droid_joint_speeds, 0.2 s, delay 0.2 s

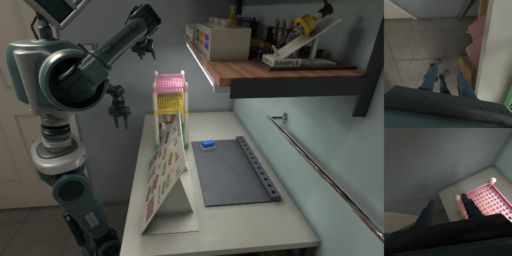R joints 122 -6 -107 79 92 -42 -131, 502 215 443, 51 51 -69, 71 -71 0, 63. L joints 32 62 -64 117 -125 78 98, 331 270 62, 0 0 -100, 70 -71 0, 46. Torso joints 502. Base. Camera -88 -990 670, 53 73 -44, 81 -59 0

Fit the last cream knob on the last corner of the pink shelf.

[0.25, 0.06, 0.25, 0.21, 0.11, -0.24, 0.16, 0.25, 0.00, 0.00, 0.00, 0.00, 0.00, 0.00, 0.00, 0.58, 0.000, 0.000, 0.000, 0.00]
